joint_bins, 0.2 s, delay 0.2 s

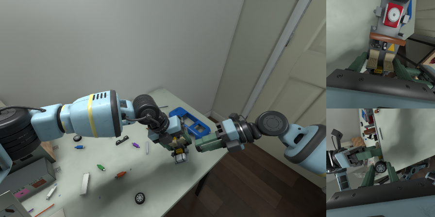R joints 65 53 -53 109 110 -57 33, 449 -127 154, 0 85 -53, 1 -53 -85, 33. L joints 100 19 -92 92 -90 54 -111, 485 -58 112, 1 -52 -85, -1 -85 52, 75. Torso joints 453. Base. Head 0 42. Camera 170 0 575, 74 0 -67, 0 -100 0

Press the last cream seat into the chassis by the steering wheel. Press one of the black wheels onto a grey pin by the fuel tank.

128 127 128 127 128 128 128 0 128 128 128 128 128 128 128 151 128 128 128 128 128 128
